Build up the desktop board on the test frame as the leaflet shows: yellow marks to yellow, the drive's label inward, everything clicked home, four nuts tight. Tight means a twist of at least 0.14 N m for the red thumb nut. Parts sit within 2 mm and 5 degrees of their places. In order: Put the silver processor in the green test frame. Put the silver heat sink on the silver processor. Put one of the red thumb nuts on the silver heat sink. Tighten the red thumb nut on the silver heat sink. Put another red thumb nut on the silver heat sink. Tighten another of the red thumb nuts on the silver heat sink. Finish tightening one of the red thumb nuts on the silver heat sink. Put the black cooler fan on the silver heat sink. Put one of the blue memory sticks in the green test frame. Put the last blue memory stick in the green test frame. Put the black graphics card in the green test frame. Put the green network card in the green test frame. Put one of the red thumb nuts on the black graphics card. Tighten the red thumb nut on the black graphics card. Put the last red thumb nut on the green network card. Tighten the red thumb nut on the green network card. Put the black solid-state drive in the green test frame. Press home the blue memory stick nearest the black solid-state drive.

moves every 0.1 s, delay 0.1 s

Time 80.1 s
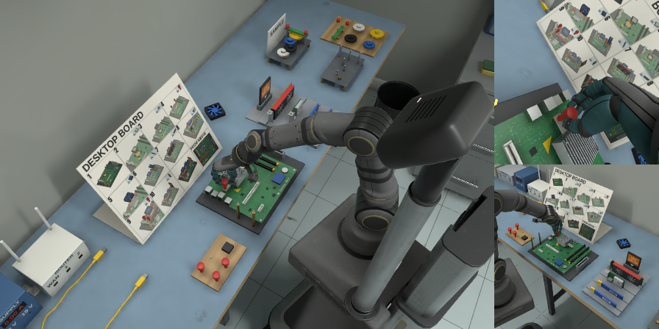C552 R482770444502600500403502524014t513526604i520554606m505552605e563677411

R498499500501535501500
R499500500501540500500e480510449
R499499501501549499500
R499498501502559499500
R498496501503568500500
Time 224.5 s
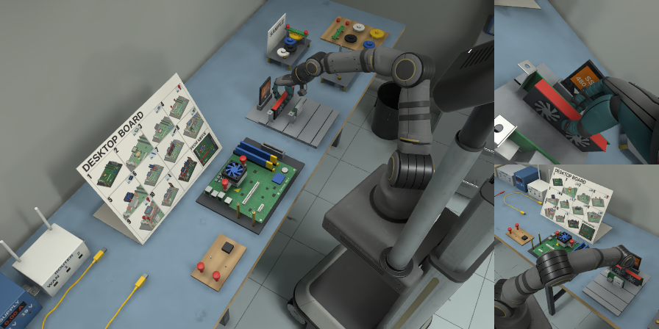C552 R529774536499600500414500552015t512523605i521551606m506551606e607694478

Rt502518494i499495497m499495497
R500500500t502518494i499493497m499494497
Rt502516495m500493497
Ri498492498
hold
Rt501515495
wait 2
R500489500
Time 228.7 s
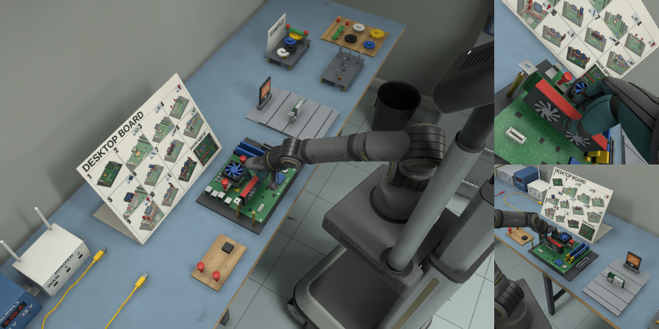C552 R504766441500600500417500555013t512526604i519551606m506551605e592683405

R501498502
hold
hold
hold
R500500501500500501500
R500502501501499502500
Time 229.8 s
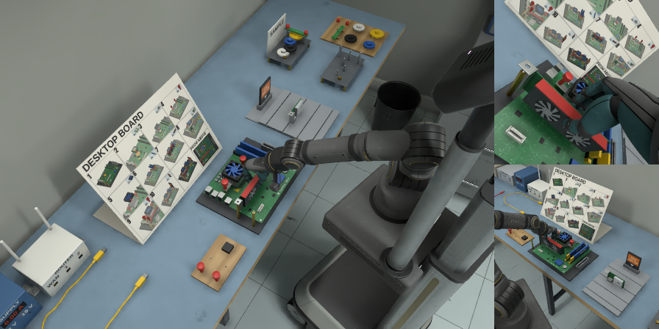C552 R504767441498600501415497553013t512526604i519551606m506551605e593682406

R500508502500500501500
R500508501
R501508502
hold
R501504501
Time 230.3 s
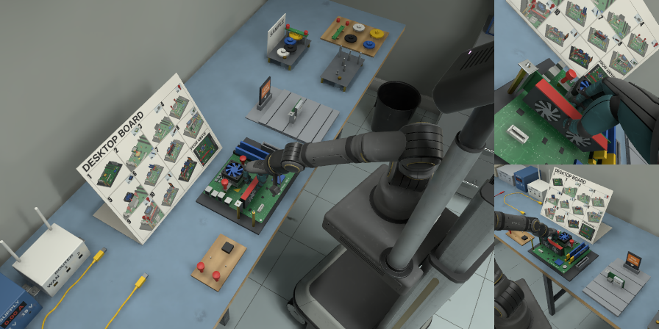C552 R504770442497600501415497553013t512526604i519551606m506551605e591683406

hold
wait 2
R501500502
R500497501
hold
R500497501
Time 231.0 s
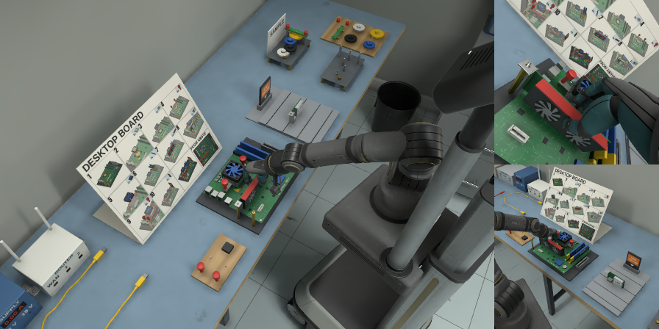C552 R504770441497600501415497553013t512526604i519551606m506551605e591683406

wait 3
R500499502
R500500502t501511497i500494497m499494497
Rt500504499i500498499m500498499
Rt500499500i500501500m500501500
R501500501t500499500i499502501m500502500
Rt500499500i499502500m500502500
Rt500498500i500503500m500503500
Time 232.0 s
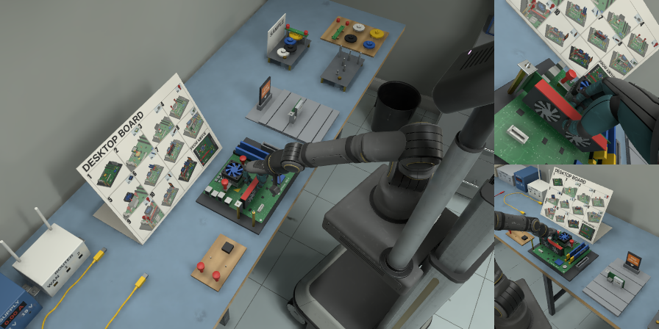C552 R504770442497600501415497553017t512524604i520553606m506553605e591683406

Rt500495500i500507500m500506500
hold
Rt500497500i500504500
hold
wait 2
Rt501500500
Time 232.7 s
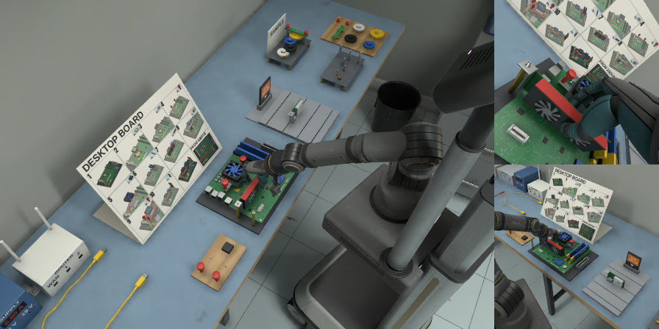C552 R504770442497600501415497553027t513519604i519559606m506559605e591683406

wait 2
R500489501
R501478503t500501500i501499500m500499500
R504465510t500504499i500497499m500498499
R509460521t500501500i500499500m500499500
R516470538
R523485553499500499500
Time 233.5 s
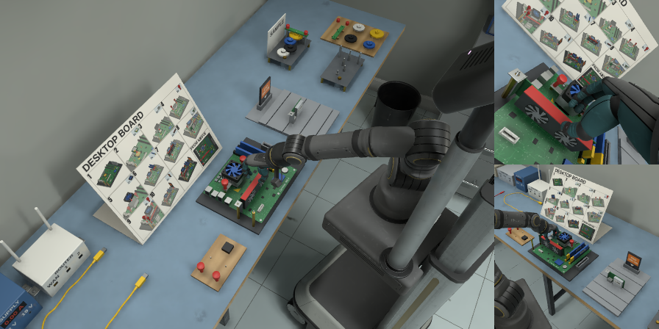C552 R505761444497600501415496553024t513521604i520557605m506558605e596681407

R529498563
R531504568
R532507569500500499500
R532509570
R532509570500500498500e501496535
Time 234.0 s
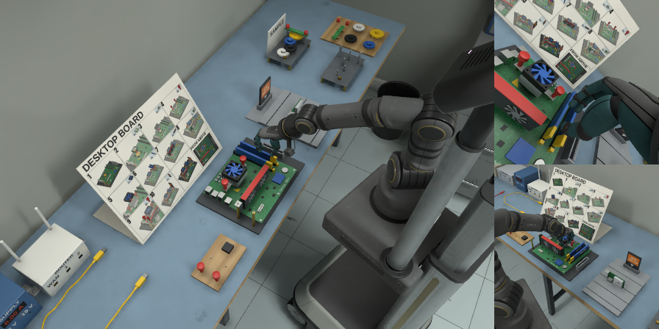C552 R514758466497600500415497552025t513520604i520558606m506558605e601676422

R533508570e500498534
R532507570
R532506570
R532506570
R532506570e516508551
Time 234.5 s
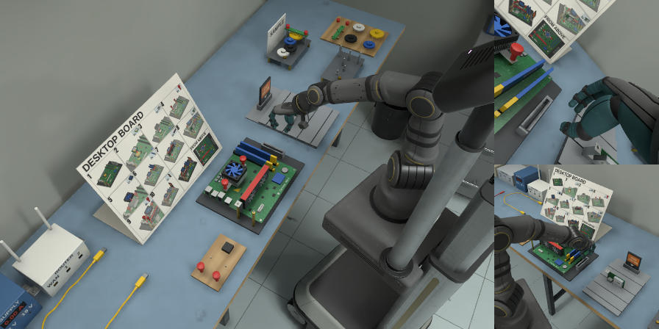C552 R527761492499600500415499552025t513520604i520558606m506558605e602675437

R532507569500499499500e519511552
R531507568e521515552
R528506562e520516546
R524505552
R517503535
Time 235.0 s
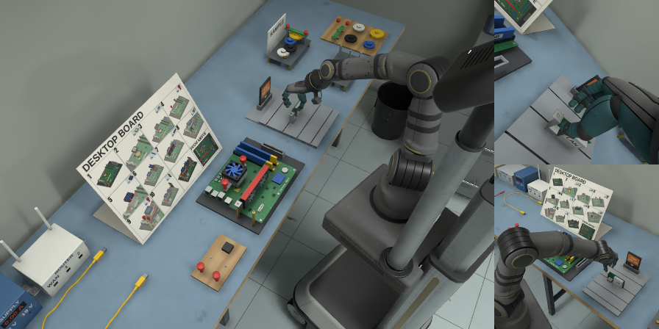C552 R538764518499600499414500552025t513520604i520558606m506558605e609679457

hold
hold
hold
R500500501
hold
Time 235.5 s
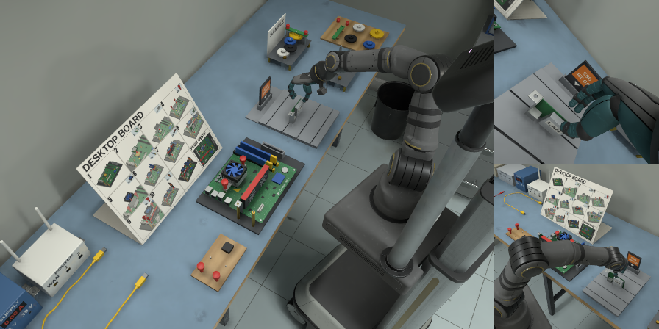C552 R543765527500600500414500552025t513520604i520558606m506558605e611682463

R500502500
R500510500
R500519500
R499524500
R499524500t500502500i500496500m500497500
R499519500t500504500i500494500m500495500
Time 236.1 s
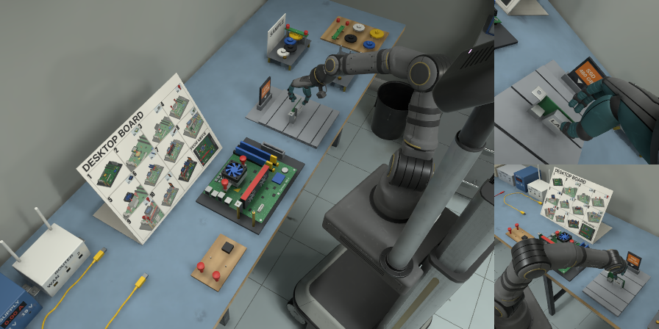C552 R543769527500600500414500552025t513520604i520558606m506558605e611683465

R500515500i500494500
Rt500504500i500494499m500495500
Rt500503500i500494499m500495500
Rt500503500i500494500m500495500
Rt500503500m500495500
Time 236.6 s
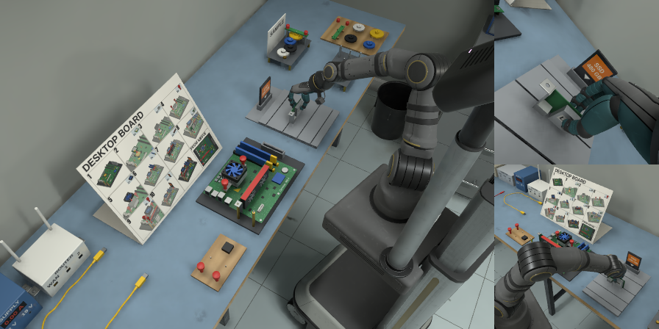C552 R543775527500600500414500552013t513525604i520550605m506552605e611685468

Rt500499500i500501500m500495500
Rt500501500i500498500m500499500
Rt500507498i499496498m500498498
Rt501513496i499493497m499496497
Rt501516495i499492497m499494497
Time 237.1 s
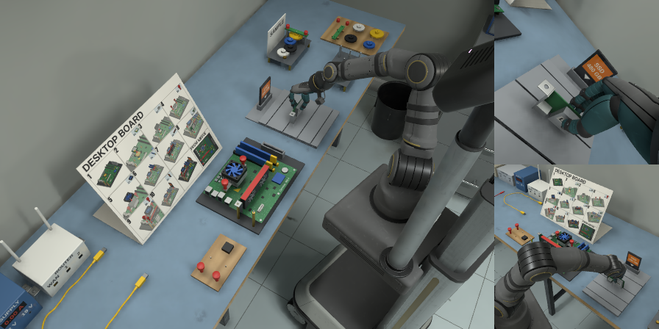C552 R543775527500600500414500552010t513525604i520548606m506548605e611685468

hold
R500500500
Ri498492497m500494497
hold
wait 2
Re506503504
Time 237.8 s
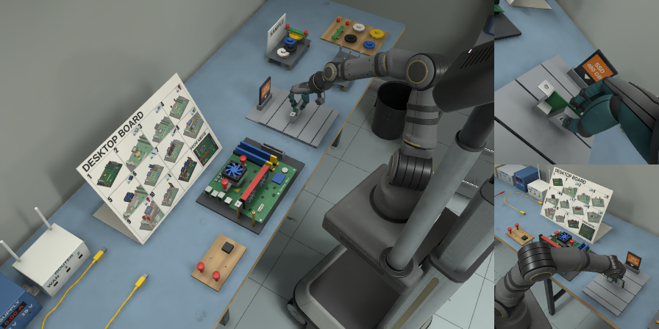C552 R543775527500600500414500552008t513527604i520547605m506548605e611685468

Re511506506
Re515508509
Re517509510
R500498500e517509509
R500488500e516505504
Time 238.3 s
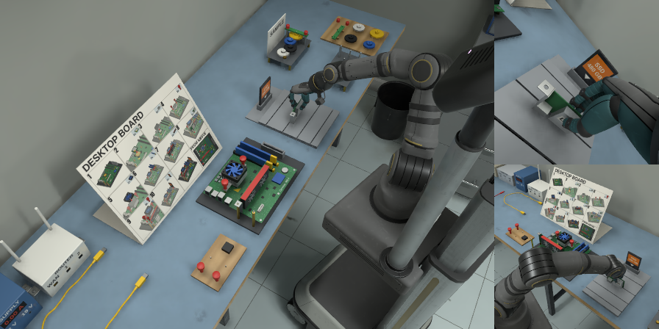C552 R543775527500600500414500552008t513527604i520547605m506548605e615687470

R499477497
R496465488
R491460474
R485464456
R481471442t503514495
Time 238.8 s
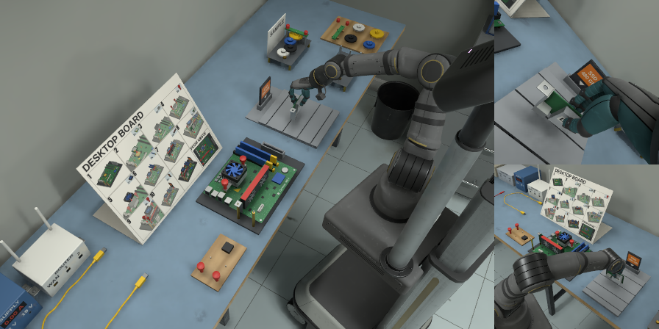C552 R542766524500600500414500552008t512527604i520547605m506548605e619686467

R478478432
R477482428
R477485427499501499500
R477486426
R477486426499501499500
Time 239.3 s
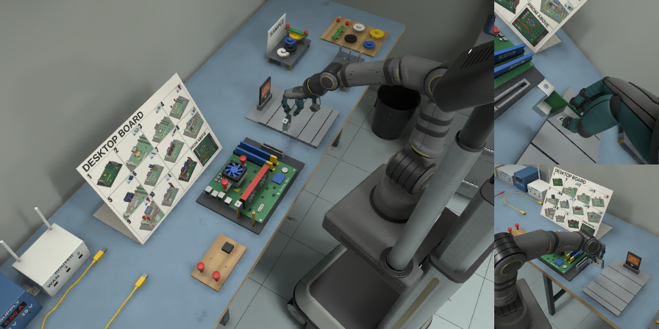C552 R533756499499600501415499552008t513527604i520547605m506548605e616677447

R477485426
R477485427500501500500e507500487
R476485426
R476486426
R476487426
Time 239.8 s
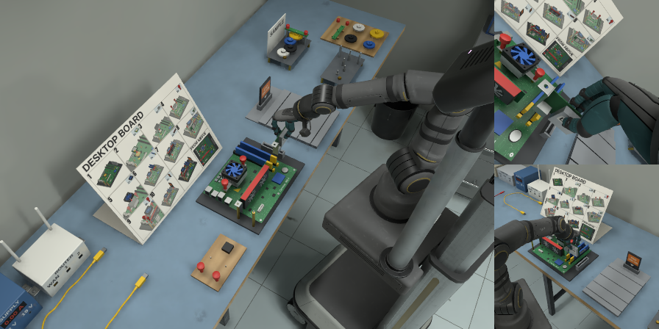C552 R524751471500600501415500553008t513527604i520547605m506548605e618676439

R476489426499501500500
R476491426
R476496427
R479507433
R484529449
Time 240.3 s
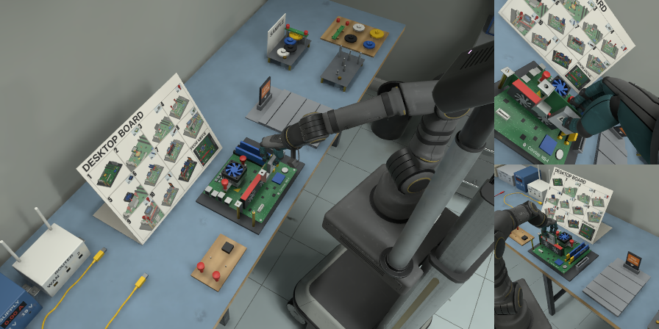C552 R514747442500600500416500554008t513527604i520547605m506548605e612675435

R490548467
R495556482
R498552491
R500535496
R500519499
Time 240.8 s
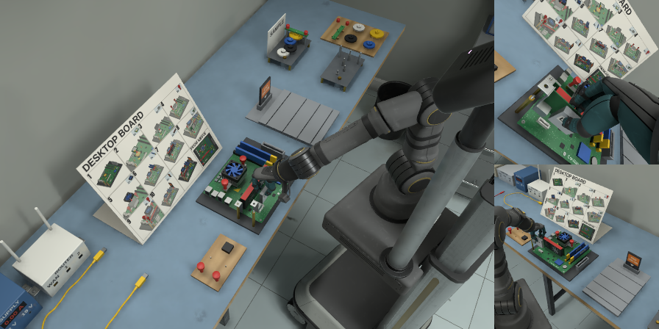C552 R510762428500600500416500554008t513527604i520547605m506548605e600675430

hold
hold
hold
R501500501500501500500
hold
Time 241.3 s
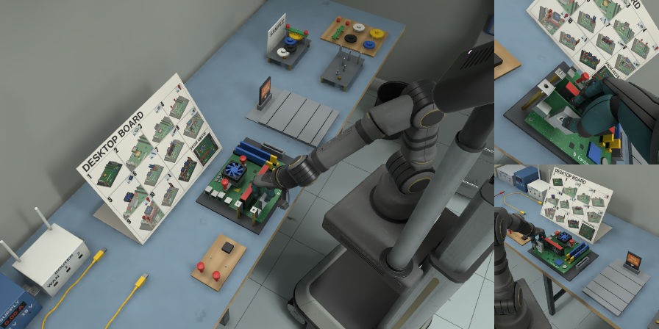C552 R510767428500600500416500554008t513527604i520547605m506548605e597676429

hold
R500499501
hold
R500500502499499500500
R500501502
R500502502498499501500
R500502502
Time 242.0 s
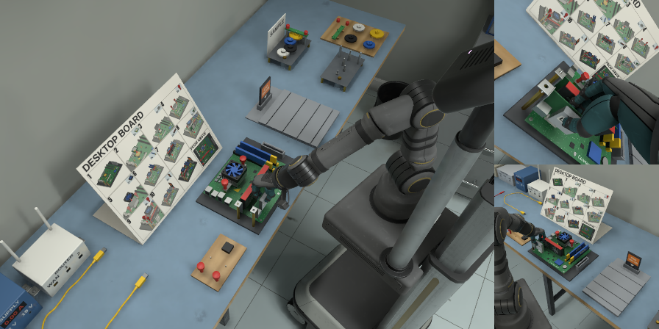C552 R510767428500600500416500554008t513527604i520547605m506548605e597676429

R500504502
R501505502
R501507502
R501507501
R500508501
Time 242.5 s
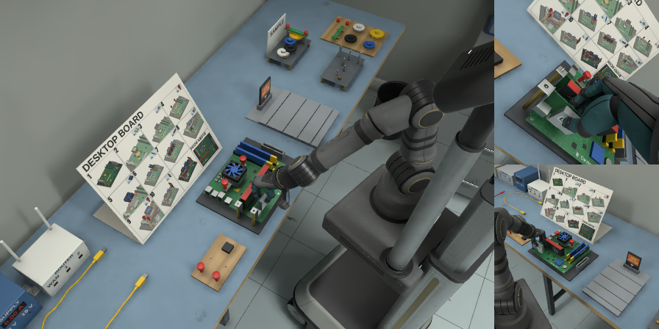C552 R510769428500600498416500554008t513527604i520547605m506548605e596676429

R500507501
R500505501
hold
hold
hold
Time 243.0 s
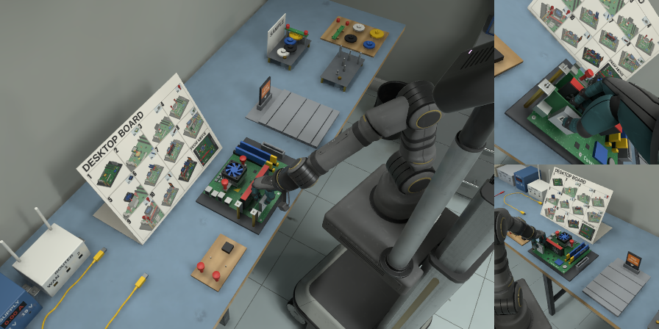C552 R510771428499600498416500554008t513527604i520547605m506548605e595676429

R500500501
R500498501
R500497501
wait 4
R500499500
R500500500t501511497i498493498m499496499
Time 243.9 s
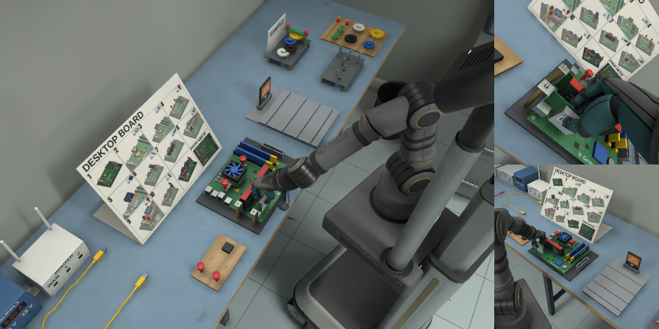C552 R510771428500600498416500554008t513527604i520547605m506548605e595676429

Rt500504499i499498499m500499499
R500500501t500499500i500501500m500501500
hold
Rt501498500i500502500m500502500
Rt501498500i500502500m500503500
Rt500495500i500506500m500506500
Ri500507500m500506500
Rt500498500
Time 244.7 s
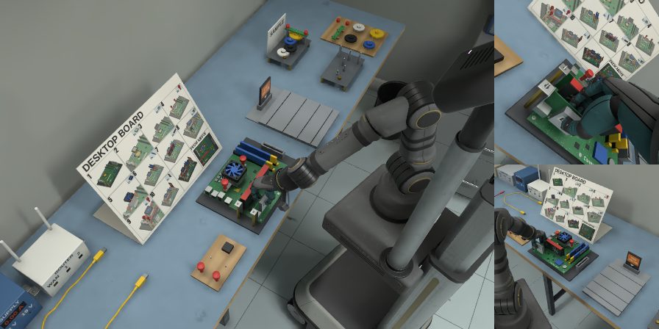C552 R509771428499600498416500554018t513522604i520552606m506553605e595676429

Rt500501500
R500500501
Rm500502501
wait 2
R500490501
R499479500500499500500t500497500i500503499m499506500
R496466496500495500500i500504500m499506500
